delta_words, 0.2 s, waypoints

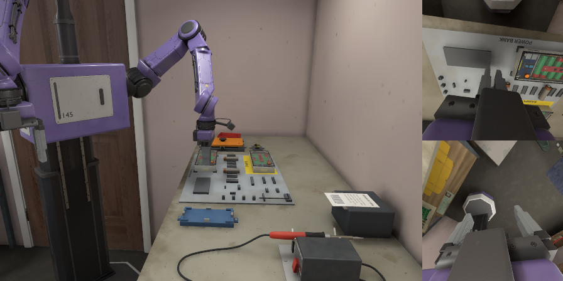R -418 210 588, 0 100 0, -70 0 -72, 94. L -19 363 1013, 0 100 0, 14 0 99, 12. Base. Camera 439, 0 27 96, 100 1 0

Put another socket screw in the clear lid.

R right 0 tipaway 0 L right 17 near 33 ccw 28
